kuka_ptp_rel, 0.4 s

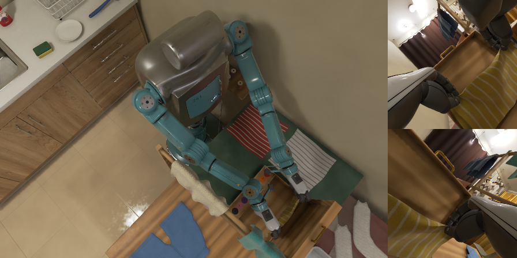R joints 55 -6 -17 43 -38 -40 53, 752 -160 975, 48 -13 -87, 84 -22 50, 0, tips 16 41 123, 21 55 125, 4 56 125. L joints 55 -4 -37 46 -18 -29 46, 733 30 974, 55 -8 -83, -82 13 -55, 0, tips 16 -42 122, 21 -55 124, 4 -56 124. Torso joints 373. Base. Camera 574 -362 2226, -30 19 -94, 65 76 -6

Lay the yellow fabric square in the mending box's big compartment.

R: PTP_REL {A1 -1.98, A2 -2.90, A3 7.71, A4 4.13, A5 -3.50, A6 0.66, A7 -6.05}
L: PTP_REL {A1 -4.19, A2 -5.31, A3 15.05, A4 3.80, A5 -2.35, A6 0.51, A7 -15.22}
L: GRIP(0.2)
SET_torso({t1 -22.4})
